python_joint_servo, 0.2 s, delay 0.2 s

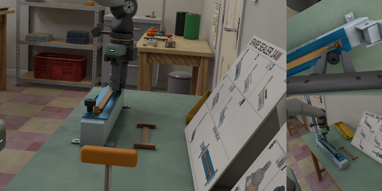R joints 12 18 37 106 -12 61 -130, 476 155 84, 0 0 -100, 34 94 0, 31. Torso joints 369. Base. Camera 624 -1091 360, -6 97 -23, 99 8 7
arm.servo_j([0.202, 0.310, 0.651, 1.843, -0.211, 1.060, -2.266])
arm.gripper.move(0.031)
torso.move(0.369)
base.move(0.000, 0.000, 0.000)

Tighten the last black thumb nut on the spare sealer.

arm.servo_j([0.200, 0.315, 0.650, 1.846, -0.214, 1.054, -2.263])
arm.gripper.move(0.000)
